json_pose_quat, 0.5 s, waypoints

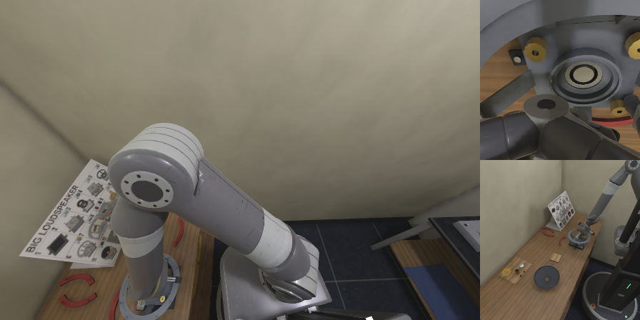R 157 470 69, 16 35 -92, -95 31 -4, 30, tips 0 29 122, 30 -53 61, 0 82 179, -30 -55 58. Base. Camera 15 139 865, 64 -13 -75, -20 -98 0
{"arm": {"position": [0.157, 0.470, 0.069], "rotation": [0.171, -0.578, 0.792, 0.097], "gripper": 0.030, "thumb": [0.000, 0.029, 0.122], "index": [0.030, -0.053, 0.061], "middle": [0.000, 0.082, 0.179], "ring": [-0.030, -0.055, 0.058]}, "base": [0.000, 0.000, 0.000]}

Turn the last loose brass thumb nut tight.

{"arm": {"position": [0.158, 0.472, 0.087], "rotation": [0.178, -0.567, 0.799, 0.093], "gripper": 0.016, "thumb": [0.000, 0.030, 0.123], "index": [0.030, -0.052, 0.060], "middle": [0.000, 0.069, 0.182], "ring": [-0.030, -0.054, 0.058]}}
